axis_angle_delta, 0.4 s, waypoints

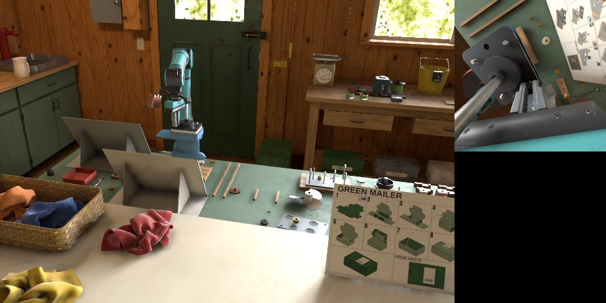R 602 143 284, 1 0 -100, 97 -24 1, 12. Base. Camera 2323 780 967, -89 -20 -41, -22 97 2

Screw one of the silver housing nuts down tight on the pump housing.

position: 0.4 -0.1 0.1; rotation: 0.00 0.00 1.00 41.8; gripper: 2.7
base: 0.0 0.0 0.0
